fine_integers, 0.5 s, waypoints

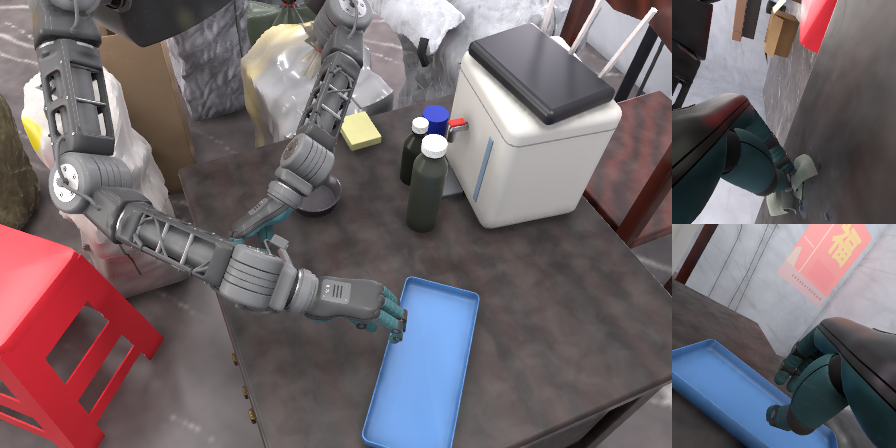R 752 -301 93, 42 24 -88, 75 46 48, 24, tips 15 28 124, 21 66 125, 4 67 125, -12 67 122. L 492 -320 16, 43 -48 -77, 59 79 -16, 0, tips 11 -38 125, 17 -50 125, 5 -50 126, -13 -47 122. Base. Camera 960 -677 879, -38 49 -79, 79 62 0
75183,-30091,9338,13814,24597,6211,2364,1511,2784,12436,2098,6635,12549,404,6660,12526,-1245,6696,12180,49250,-32018,1582,7209,23976,-4760,0,1062,-3815,12520,1740,-5004,12524,494,-5011,12634,-1250,-4679,12198,0,0,0

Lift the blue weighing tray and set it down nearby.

75185,-30036,9328,13815,24597,6217,2368,1503,2760,12440,2095,6594,12576,406,6633,12451,-1248,6734,12182,49253,-31958,1690,7210,23974,-4747,14,1730,-6426,11524,1900,-3451,11864,505,-4136,12165,-1248,-4752,12196,0,4,2
